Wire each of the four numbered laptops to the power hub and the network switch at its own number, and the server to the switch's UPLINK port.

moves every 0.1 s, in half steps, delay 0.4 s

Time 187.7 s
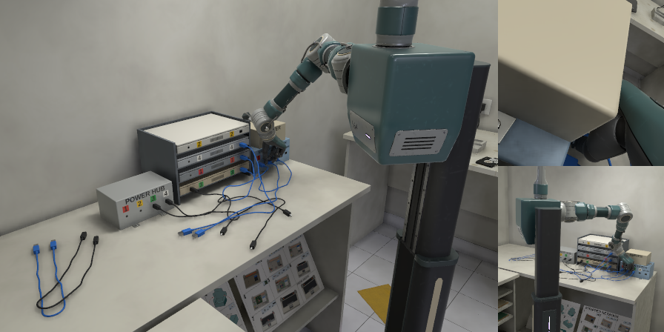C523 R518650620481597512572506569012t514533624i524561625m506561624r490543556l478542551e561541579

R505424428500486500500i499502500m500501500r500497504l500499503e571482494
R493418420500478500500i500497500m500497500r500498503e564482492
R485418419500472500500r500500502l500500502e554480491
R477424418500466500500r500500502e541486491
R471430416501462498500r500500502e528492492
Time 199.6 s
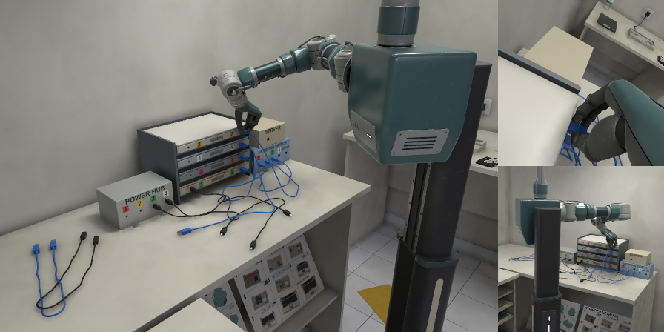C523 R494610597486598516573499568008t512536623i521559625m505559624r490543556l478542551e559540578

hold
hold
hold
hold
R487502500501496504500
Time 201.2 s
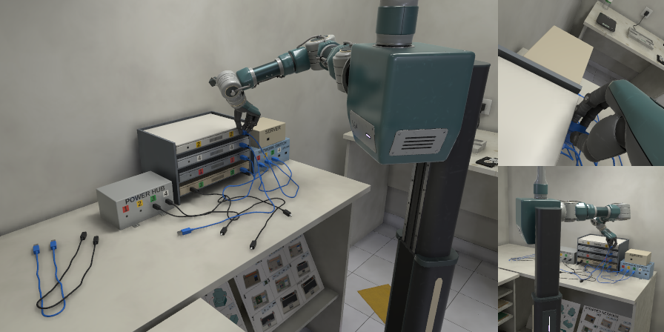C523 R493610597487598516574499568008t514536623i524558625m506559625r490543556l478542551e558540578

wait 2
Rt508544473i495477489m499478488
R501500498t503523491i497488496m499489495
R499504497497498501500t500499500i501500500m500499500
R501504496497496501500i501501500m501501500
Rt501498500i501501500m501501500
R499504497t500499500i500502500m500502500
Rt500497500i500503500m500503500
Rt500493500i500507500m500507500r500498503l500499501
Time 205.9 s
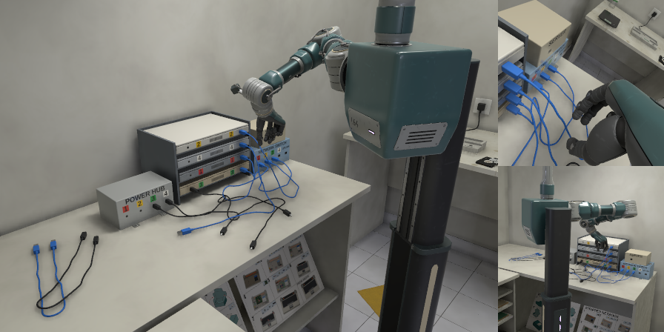C523 R510611570483598512563501578025t515527625i523566625m506567625r490541566l479539559e563535587

hold
hold
hold
hold
hold
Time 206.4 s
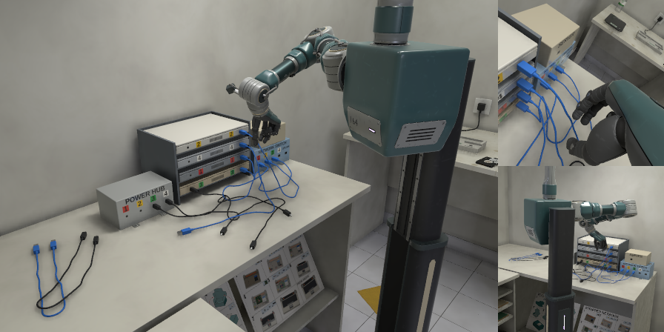C523 R508610569483598512561501579025t515527625i523566625m506567625r490541566l479539559e559535588

B497501495
B490505482
B480511463
B471516448
B466519440
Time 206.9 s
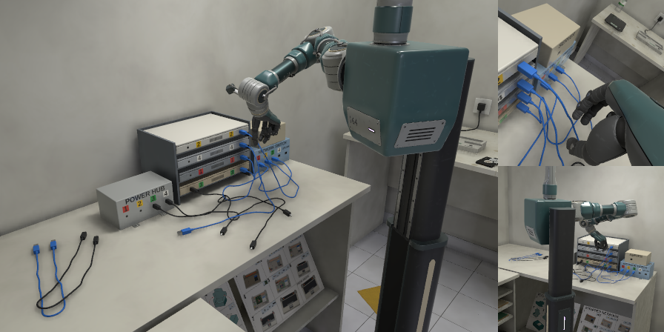C523 R508611569483598512561501579025t515527625i523566625m506567625r490541566l479539559e560535588

B466519441
B472516449
B481510464
R489502501 B491505483
B494502490
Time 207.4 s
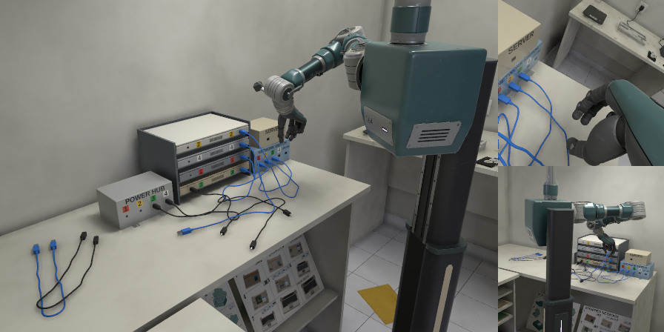C523 R536611576485598514572501570025t515527625i523566625m506567625r490541566l479539559e590535588

B488502479
B477505459
B467508444
B462509439
B464509442
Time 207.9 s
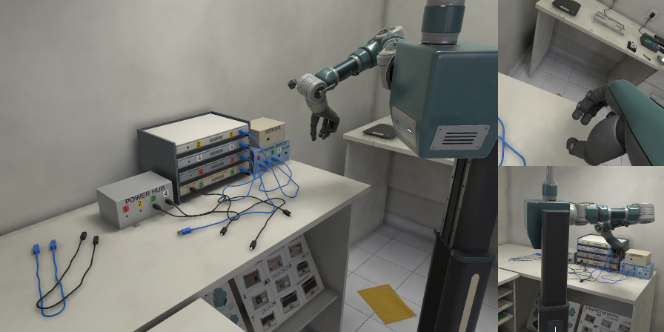C523 R559611579487598516579501561025t515527625i523566625m506567625r490541566l479539559e614535584

B471507452
B481505468
B493502487
hold
hold
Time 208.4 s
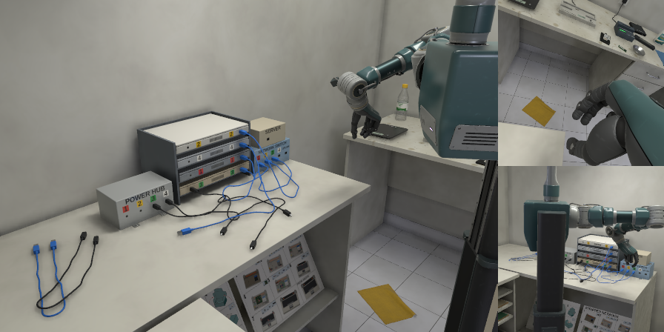C523 R601611581490598518590501544025t515527625i523566625m506567625r490541566l479539559e655535576

hold
hold
hold
hold
hold
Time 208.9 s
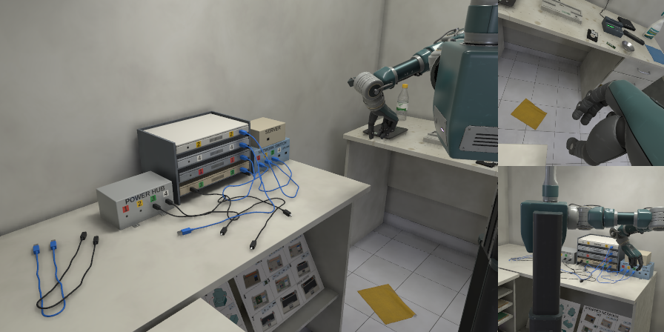C523 R610611581491598518592501539025t515527625i523566625m506567625r490541566l479539559e665535572

hold
hold
R501508498e503508499
R501522498e503522499
R499536497e500532500
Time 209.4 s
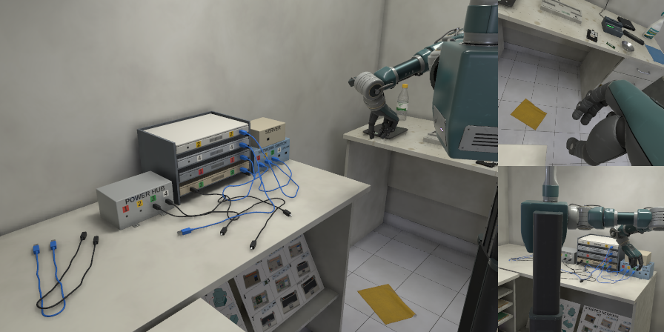C523 R611611581491598518592501539025t515527625i523566625m506567625r490541566l479539559e666535572

R499548497e497540501
R499550497e497544501
R499540497e503540499
R501540496e503540499
R501538496e503536499
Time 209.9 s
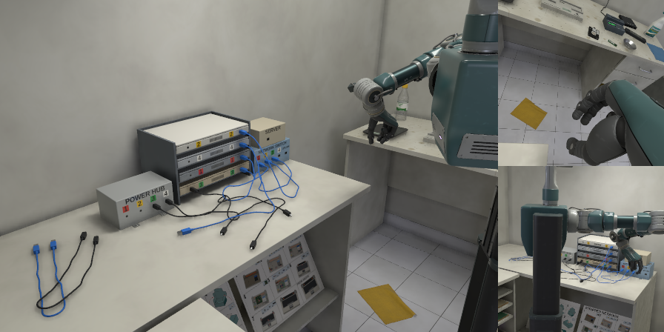C523 R611617581491598518592501539025t515527625i523566625m506567625r490541566l479539559e665539572

R499538497e501538498
R501540498e505544497
R501536498e508544496
R501524498e506536496
R499510497e505520497
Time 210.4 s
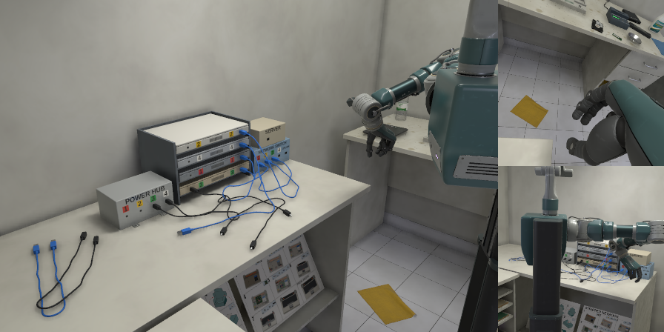C523 R611629581491598519592501539025t515527625i523566625m506567625r490541566l479539559e665550572

R499502497
hold
hold
hold
R479492493
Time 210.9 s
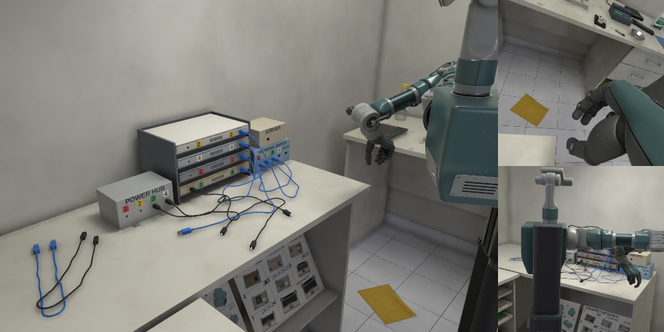C523 R611636581491598518592501539025t515527625i523566625m506567625r490541566l479539559e666560572

R455486489
R425488483500496500500
R404492478500490500500
R393494474500482500500
R389496471500478500500
R391496468500472500500
